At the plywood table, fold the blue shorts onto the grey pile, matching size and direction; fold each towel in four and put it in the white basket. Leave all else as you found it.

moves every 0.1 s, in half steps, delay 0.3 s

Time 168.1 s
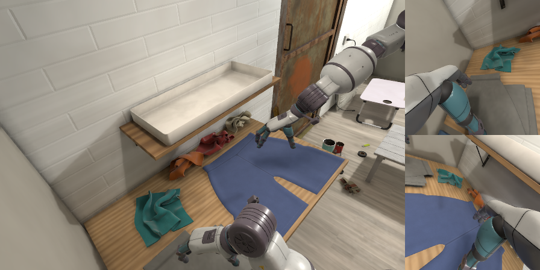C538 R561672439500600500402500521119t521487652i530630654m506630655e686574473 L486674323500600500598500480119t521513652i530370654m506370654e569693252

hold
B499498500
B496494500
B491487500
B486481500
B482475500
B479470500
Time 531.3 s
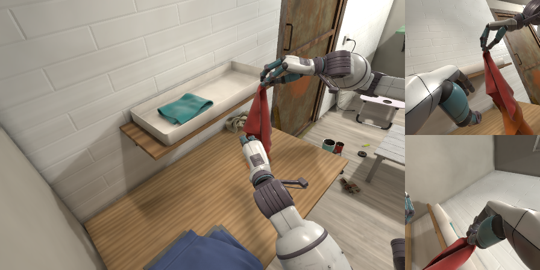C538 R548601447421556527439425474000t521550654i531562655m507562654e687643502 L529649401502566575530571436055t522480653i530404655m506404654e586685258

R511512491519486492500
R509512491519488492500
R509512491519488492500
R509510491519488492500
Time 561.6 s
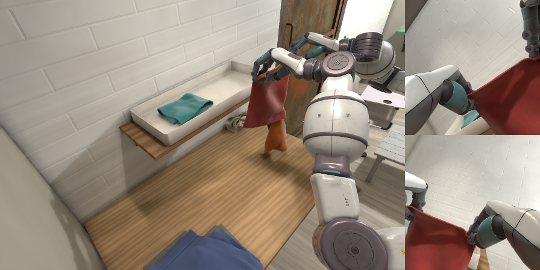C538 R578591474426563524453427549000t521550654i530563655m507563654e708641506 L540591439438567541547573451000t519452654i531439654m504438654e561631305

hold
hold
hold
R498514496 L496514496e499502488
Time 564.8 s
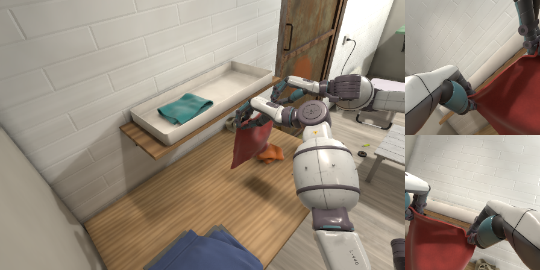C538 R559627452433572517447438557000t521550654i530563655m507563654e686662495 L522627418440575527553563443000t519452654i531439654m504438654e563646280

R476520477496500496500 L476520477496500500500
R478520478 L476520477496500500500
R478520478496500498500 L476518477496500498500
R478518478 L476518475496498498500
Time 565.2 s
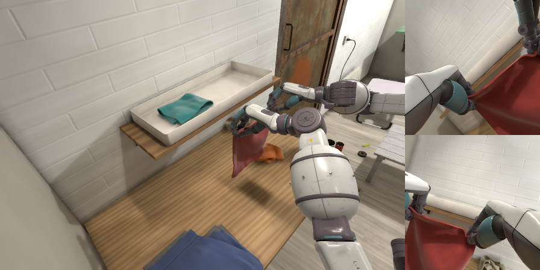C538 R555632448434574515445440558000t521550654i530563655m507563654e680664492 L518632413441577524555560442000t519452654i531439654m504438654e564646275

R478518478496500498500 L476518475496498498500e502496476
R478520476 L478522478496500498500
R476520477496500496500 L476520477496500498500
R476520477e474506483 L476520475496500498500
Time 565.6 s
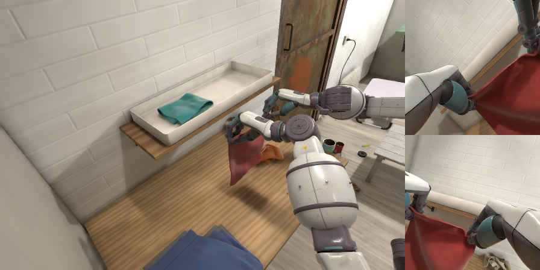C538 R550636443436575513444442559000t521550654i530563655m507563654e674668489 L513636408442578522556558441000t519452654i531439654m504438654e565647271

R478518478496502498500e476504483 L478520476496500498500
R478520478496502498500 L478520478496498498500
R480520478 L478518480496498498500
R488512485498500498500 L485514486
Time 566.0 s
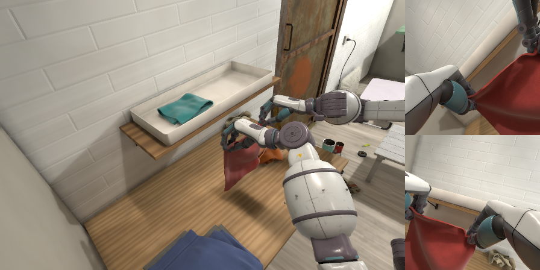C538 R545640438437577511443445560000t521550654i530563655m507563654e669670485 L508640403443580519557556440000t519452654i531439654m504438654e566647266

R494504495
hold
hold
hold
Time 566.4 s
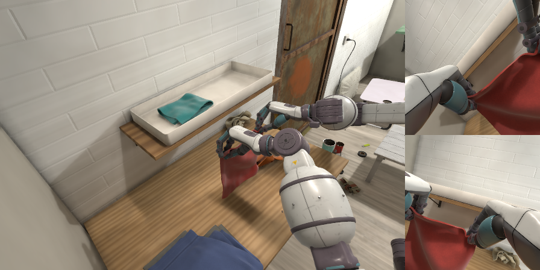C538 R541644433439578510442447562000t521550654i530563655m507563654e664672481 L504644399444581517558553439000t519452654i531439654m504438654e567647263

hold
hold
hold
hold
